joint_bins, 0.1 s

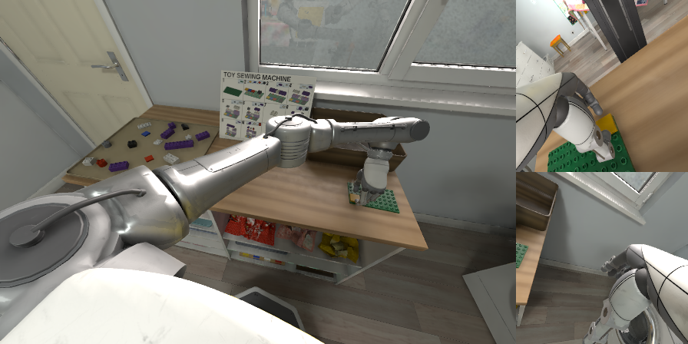R joints 36 125 -38 118 -84 48 -140, 463 -471 248, 0 0 -100, 97 -26 0, 104, tips 9 -10 133, 25 112 135, 7 113 135, -11 113 131. L joints 84 0 -66 46 111 -101 -105, 577 -147 25, 0 2 -100, 98 19 1, 16, tips 16 -28 122, 17 -73 124, 7 -47 78, -11 -43 70. Torso joints 638. Base. Head 24 48. Camera 127 29 534, 61 27 -74, 41 -91 0

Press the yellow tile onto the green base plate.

128 128 128 128 128 128 128 255 128 128 128 128 128 128 128 128 128 128 128 128 127 129 129 129 129 129 127 17 128 128 128 128 127 128 128 128 128 128 128 128 128 128 128 128 128 128
